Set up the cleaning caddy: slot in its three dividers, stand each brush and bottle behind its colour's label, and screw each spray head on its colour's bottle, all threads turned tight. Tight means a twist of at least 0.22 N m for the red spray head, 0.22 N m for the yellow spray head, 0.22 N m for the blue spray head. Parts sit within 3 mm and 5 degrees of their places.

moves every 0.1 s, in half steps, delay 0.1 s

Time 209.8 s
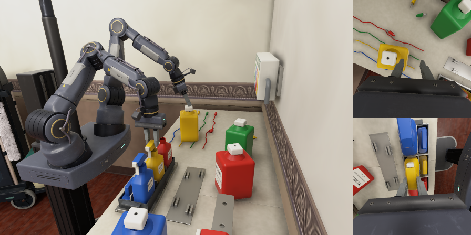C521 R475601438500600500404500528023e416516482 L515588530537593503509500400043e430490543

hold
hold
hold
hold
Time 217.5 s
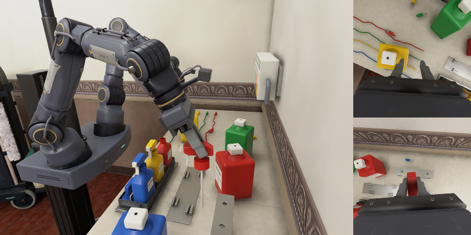C521 R516563361547588496492499400023e431499412 L515588529537593503509500400043e430490543

R463490614503460501500
R463490614501454502500
R464490611501450502500
R466490609500450500500
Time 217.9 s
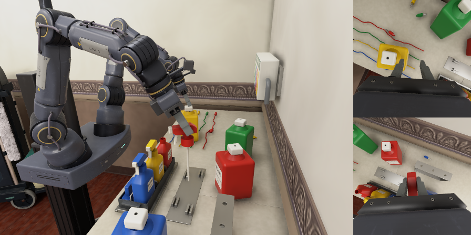C521 R508561386546588511524499403023e417491417 L515588529537593503509500400043e430490543

R465490607500450500500
R465490607500448500500e466490500
R464490605500450500500e475494501
R462490610503450501500e477494502
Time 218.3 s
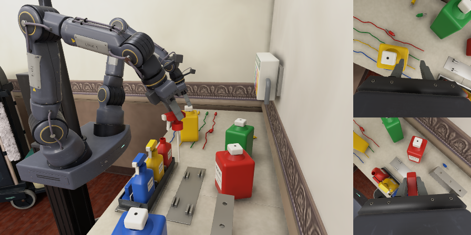C521 R501559409539588526558499419023e407488416 L515588529537593503509500400043e430490543

R461488613503452501500
R462488610500458500500
R459490613500462500500
R458490618500466500500
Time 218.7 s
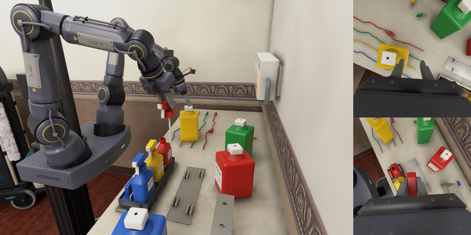C521 R493557433527588538582500443023e402487417 L515588529537593503509500400043e430490543

R460492617500472500500e489498521
R461500613500478500500e491498527
R465508600502482499500e495498527
R474522569502488499500
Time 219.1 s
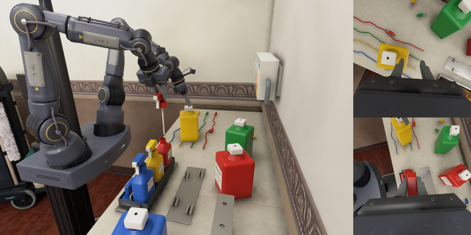C521 R485557458519589542592499460023e398486421 L515588530537593503509500400043e430490543

R486530537501494502500
R493526515
R497516503
R497508497501500497500
